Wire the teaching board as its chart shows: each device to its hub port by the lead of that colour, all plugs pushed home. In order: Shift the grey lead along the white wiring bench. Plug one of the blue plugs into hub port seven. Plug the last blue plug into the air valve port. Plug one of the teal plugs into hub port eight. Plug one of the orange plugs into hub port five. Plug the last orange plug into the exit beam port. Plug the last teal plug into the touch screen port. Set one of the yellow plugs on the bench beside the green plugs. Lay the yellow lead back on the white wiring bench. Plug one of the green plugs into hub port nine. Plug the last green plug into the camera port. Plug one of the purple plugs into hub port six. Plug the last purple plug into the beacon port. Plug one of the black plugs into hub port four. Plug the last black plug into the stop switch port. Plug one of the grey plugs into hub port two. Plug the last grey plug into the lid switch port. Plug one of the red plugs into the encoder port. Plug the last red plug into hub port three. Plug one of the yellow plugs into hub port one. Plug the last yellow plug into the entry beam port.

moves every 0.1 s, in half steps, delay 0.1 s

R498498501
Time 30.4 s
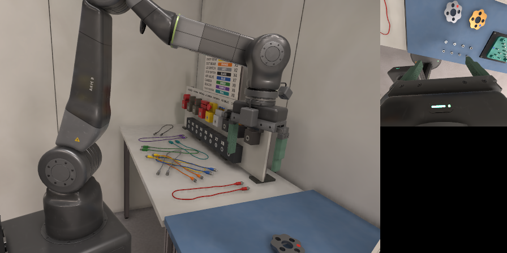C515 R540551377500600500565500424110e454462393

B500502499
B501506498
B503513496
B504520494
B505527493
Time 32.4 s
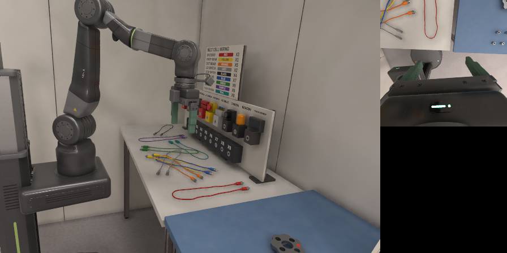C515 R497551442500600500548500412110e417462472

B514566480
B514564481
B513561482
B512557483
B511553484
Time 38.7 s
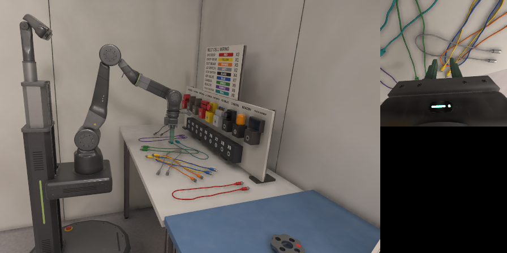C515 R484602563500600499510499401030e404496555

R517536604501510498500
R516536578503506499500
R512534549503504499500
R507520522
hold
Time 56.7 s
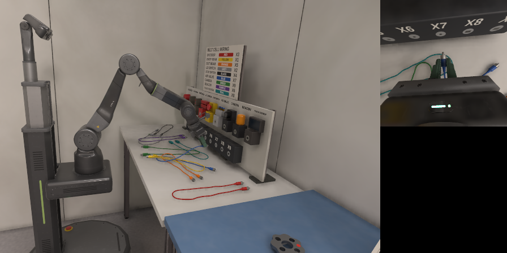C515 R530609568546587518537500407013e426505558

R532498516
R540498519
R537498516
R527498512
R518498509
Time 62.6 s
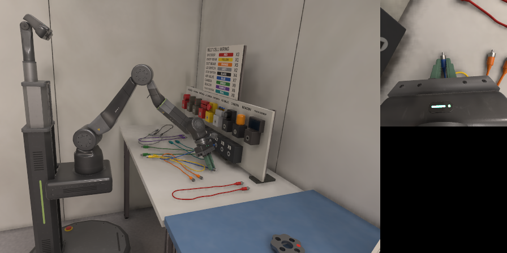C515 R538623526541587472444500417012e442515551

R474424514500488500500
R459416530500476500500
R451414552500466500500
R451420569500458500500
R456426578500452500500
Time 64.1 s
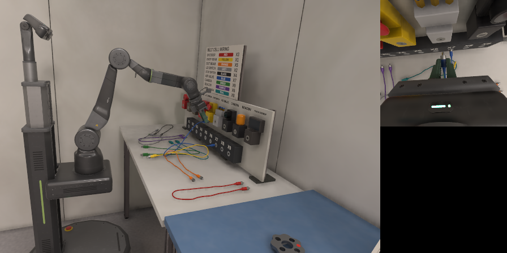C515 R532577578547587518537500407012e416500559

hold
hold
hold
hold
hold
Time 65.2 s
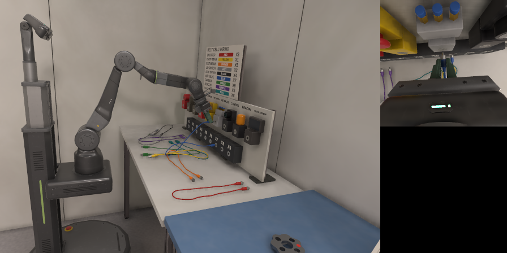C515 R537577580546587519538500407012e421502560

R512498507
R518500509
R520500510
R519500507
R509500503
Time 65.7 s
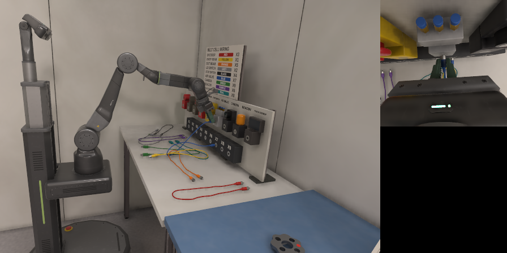C515 R539577582545587518538500407012e424504561

R504500501
R498500499
R496500499
hold
hold
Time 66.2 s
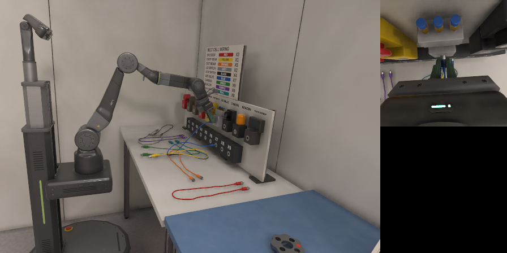C515 R539577582547586519538500407012e422503561

R496500499500500500518
hold
hold
hold
hold
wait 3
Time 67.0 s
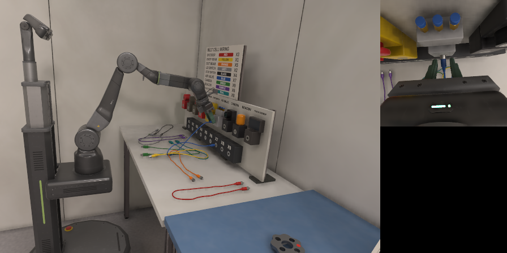C515 R539577581547586519538500407030e422503561

R479480494
R456464488500498500500
R425470489500486500500
R409496498500472500500
R409522521500456500500
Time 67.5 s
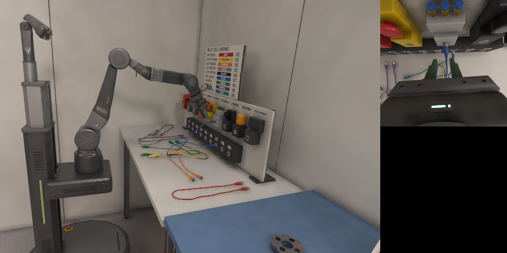C515 R525573580545586524548500412030e409497557

R417542544499440502500
R430552557499430502500
R440550563499426502500
R450548567499424502500
R455546569500422500500
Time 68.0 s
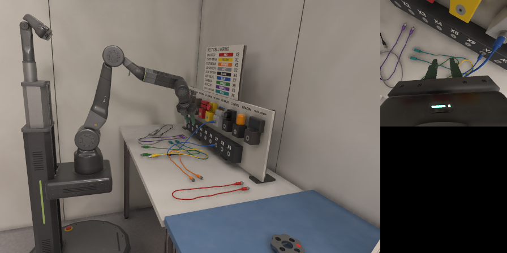C515 R508584593524587543588499452030e407497556

R456544571502422501500
R456544573501424503500
R457544576499424502500
R459548574500426500500
R462552573502434501500
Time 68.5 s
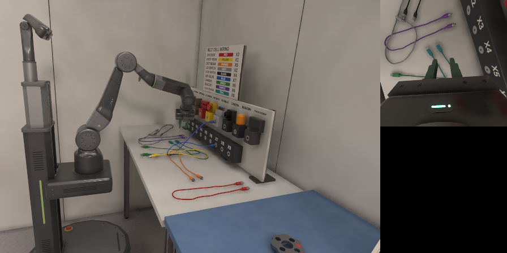C515 R496597613489587548597500523030e420502565

R465554566500444500500
R474552546500460500500
R486544527500474500500
R494526511500486500500
hold
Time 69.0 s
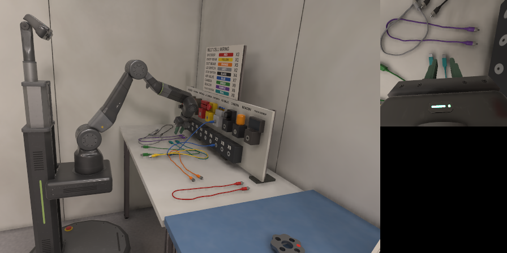C515 R489611626470587539580500560030e430511577

hold
hold
hold
hold
R499520497502502501500
R501542498
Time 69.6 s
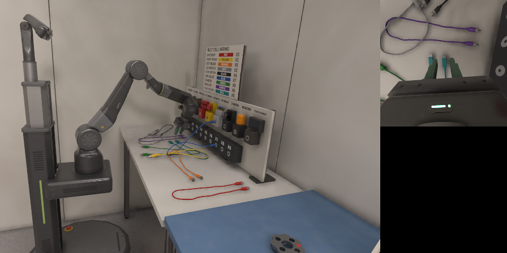C515 R489613626470587540580500560030e432512577

R501552498
R499548497
R499538497
R498524499500500500470
R498512499
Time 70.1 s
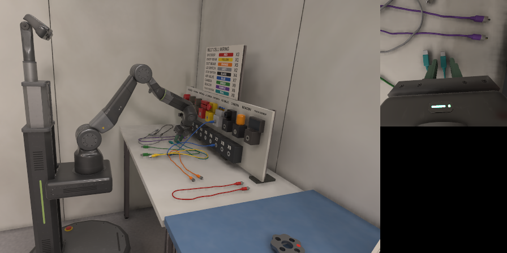C515 R490625626470586540580500560030e437517580

hold
hold
hold
hold
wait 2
R499468497
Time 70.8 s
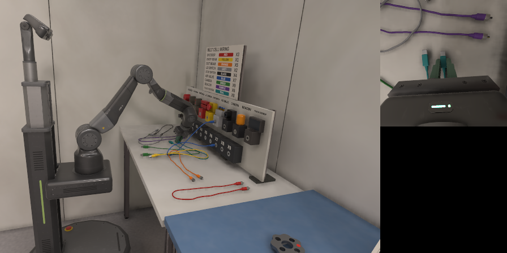C515 R490625626470586540580500560014e437517580

R498434495500504500500
R496404488500520500500
R496388482500538500500
R495380474500554500500
R497380469500564500500
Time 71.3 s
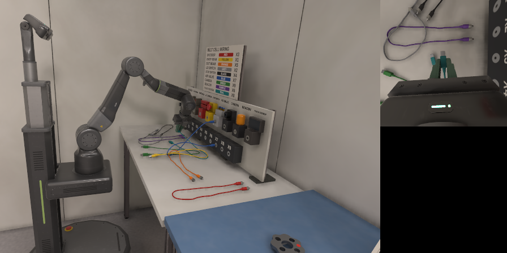C515 R489599622482587547593500536013e421504570

R496384466500572500500
R496390466500576500500
R495394468500576500500
R497396469500578500500
R496398471501580498500
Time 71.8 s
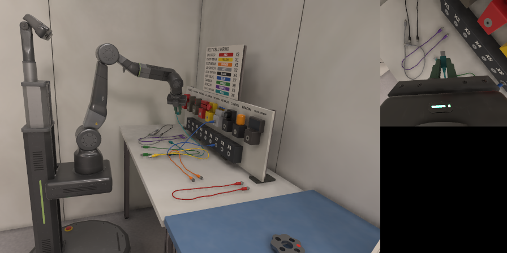C515 R489569613517587547594500466013e393493556

R496398471501580496500
R495398473507578494500
R495398473511578489500
R497394473513576483500
R497390473510574478500
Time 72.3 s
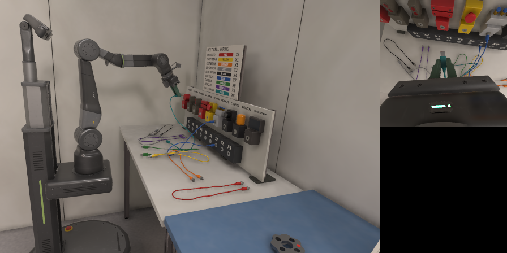C515 R487544606549582529552499415013e378492548

R497384473508570478500
R497378473507564477500
R500372472503550474500
R500366472500532472500
R499362470498516471500
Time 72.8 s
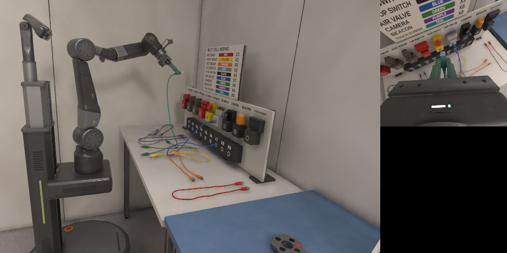C515 R487506598577564497496500400013e373492544

R499360470498506471500
R499358470498502471500
R499358470498500471500
R499360470498502471500
R499364470497506473500
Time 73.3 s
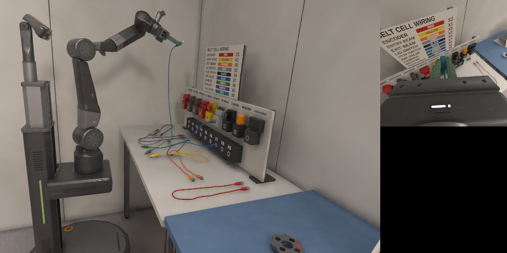C515 R486467590591542493492500400013e374492545

R498382465498512482500
R499408452498520493500
R502452420498526499500
R502492387498530499500
R497512364498536499500
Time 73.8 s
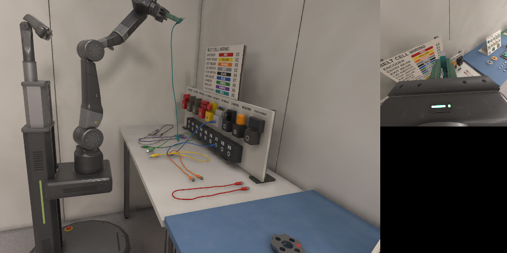C515 R486447575591535478476500403013e381492552

R497520358500540500500
R503528360500542500500
R506532359499544502500
R508538360501542503500
R512546364500540504500
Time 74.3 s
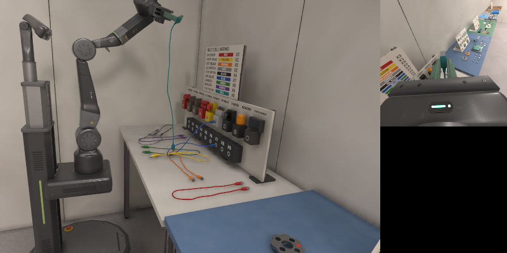C515 R486455532574535443439500421013e375492547

R516556367504538506500
R522566374509534510500
R528580385513524511500
R534596397515514512500
R538614422516506514500
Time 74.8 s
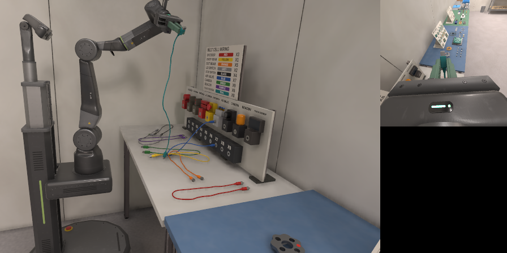C515 R492471502555544429421500438013e380492548

R540628449520502516500
R540636483522500517500
R536638511523498519500
R533634538521488518500
R530630552521474518500
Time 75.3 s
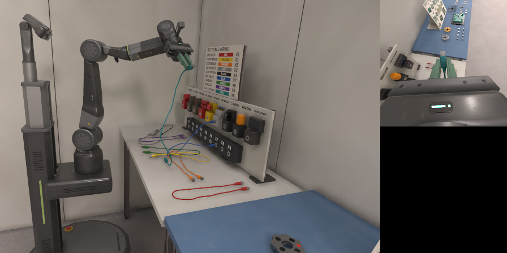C515 R503507495547564439421499439013e388492547

R526624561519464518500
R524622567519458518500
R525618571516454519500
R525616571514452520500
R525614571510450519500
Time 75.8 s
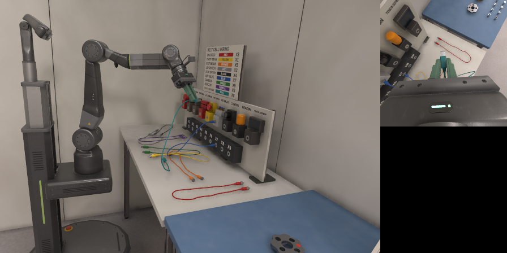C515 R510541513551581469449499414013e389493547

R525612571508448518500
R528612573505446510500
R530612573501446503500
R535612573500448500500
R542610571500452500500
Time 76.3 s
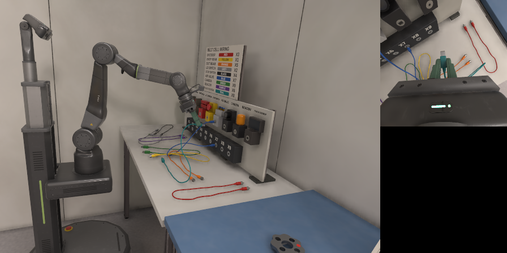C515 R519573532550587498497499400013e400494548

R551610568500454500500
R558606567500458500500
R564594558501468498500
R565578548501478498500
R556556534500486500500
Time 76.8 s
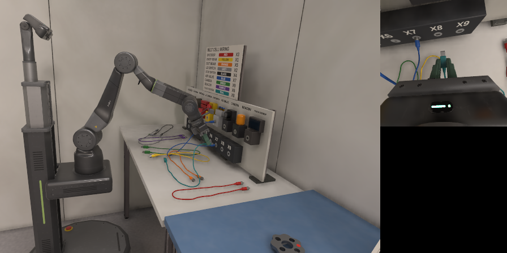C515 R536604551547587517535499406013e429506551

R543538522
R522516510
R505504504501500498500
hold
R498498499
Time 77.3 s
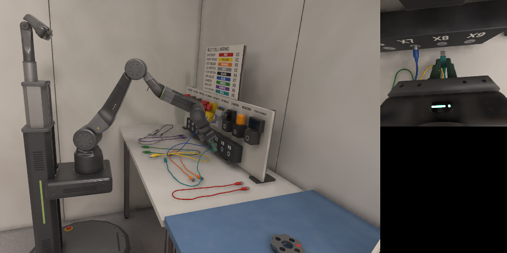C515 R542609554547587518538499407013e436510552

R500498500
R509500505
R520500510502500501500
R522500510
R516498508
R516498508
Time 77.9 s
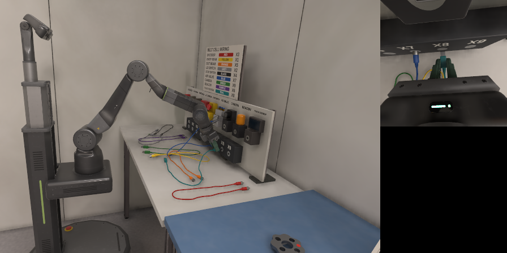C515 R546610556546587519538500407013e439512553

R520498510
R524500511
R524500511
R521500508
hold
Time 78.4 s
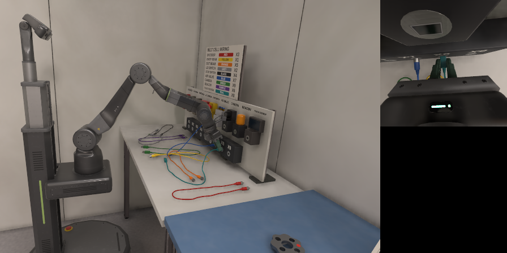C515 R550609557545587519537501407013e442515554

R507500503
R498500499
R496500499
hold
hold
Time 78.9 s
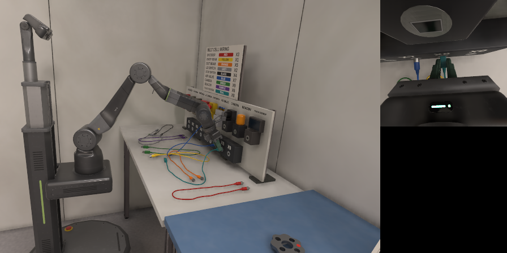C515 R550609557546587519537500407013e441514554

R497500501500500500516
hold
hold
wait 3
R498496499
hold
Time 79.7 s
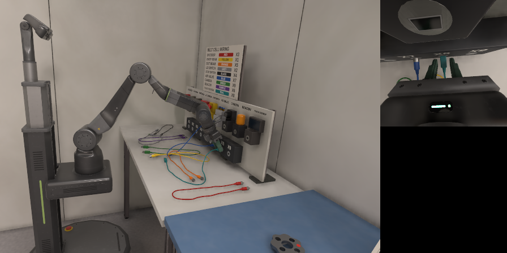C515 R549610557546587519537501407029e441514554

hold
hold
R481478493
R461458483500502500500
R438446466500512500500
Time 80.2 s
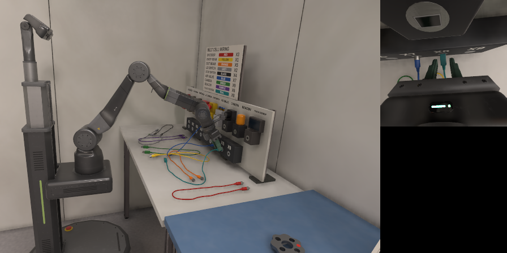C515 R546605555546587519537501407029e436510553

R425452450500526500500
R425466433498544499500
R432482419498558499500
R446496411500566500500
R456506407500572500500
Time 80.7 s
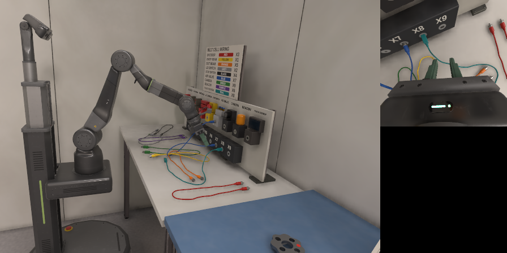C515 R527598536550587497494500400029e419501549

R460510406499574502500
R462512407499574502500
R465516406498572499500
R465520406498570499500
R466526408498564499500
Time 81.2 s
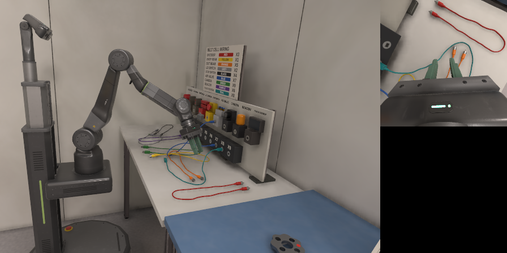C515 R518601513539587469437500422029e419501547

R467532417498554499500
R475540442499540502500
R485540467499526502500
R494524487498512499500
R497506497
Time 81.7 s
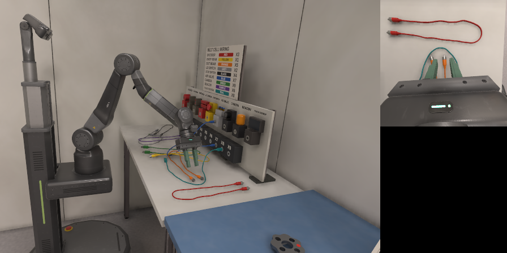C515 R512611496523587456412500453029e428505542

hold
hold
R498520499
R498542499500502500500
R500552500
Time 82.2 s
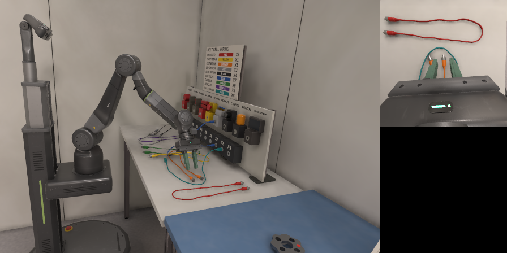C515 R512614496523587456412500453029e429506542

R499548502
R497536501
R497524501500500500470
R497510501
hold
